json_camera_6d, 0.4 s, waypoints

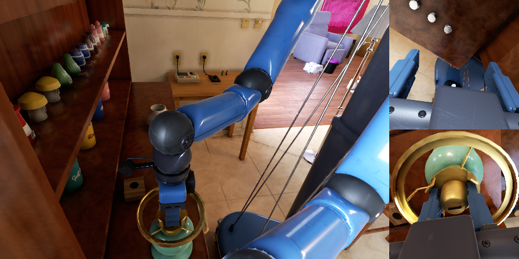R -52 188 489, -6 82 57, 13 57 -81, 37. L 47 351 348, -6 82 56, -58 -49 65, 94. Base. Camera 586, 6 -82 -57
{"right": {"position": [-0.052, 0.188, 0.489], "rotation": [0.990, -0.028, 0.140, 0.131, 0.573, -0.809], "gripper": 0.037}, "left": {"position": [0.047, 0.351, 0.348], "rotation": [-0.810, 0.293, -0.508, -0.584, -0.486, 0.650], "gripper": 0.094}, "base": [0.000, 0.000, 0.000]}

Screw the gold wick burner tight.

{"right": {"position": [-0.052, 0.194, 0.493], "rotation": [0.981, 0.152, -0.123, -0.187, 0.554, -0.811], "gripper": 0.025}, "left": {"position": [0.047, 0.351, 0.348], "rotation": [-0.817, 0.289, -0.499, -0.574, -0.493, 0.654], "gripper": 0.094}, "base": [0.000, 0.000, 0.000]}
